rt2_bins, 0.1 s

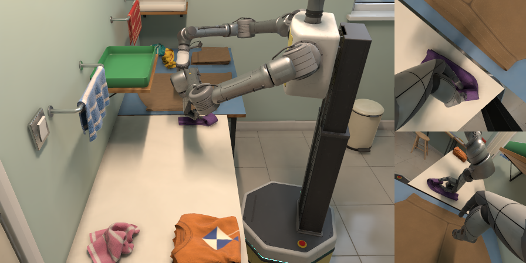R 657 -231 144, 0 1 -100, -8 100 1, 22, tips 14 24 134, 16 78 136, 7 47 80, -11 43 72. L 503 -37 43, -86 -1 -50, -50 -1 86, 3, tips 16 -37 134, 17 -65 135, 7 -47 76, -11 -44 67. Base. Camera 166 1436 984, 20 -80 -57, -97 -24 -1

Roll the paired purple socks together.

0 128 128 128 128 128 128 201 128 128 128 128 128 128 128 128 128 128 128 128 132 129 130 128 122 128 227 128 128 128 128 129 128 128 128 130 128 128 128 128 128 128
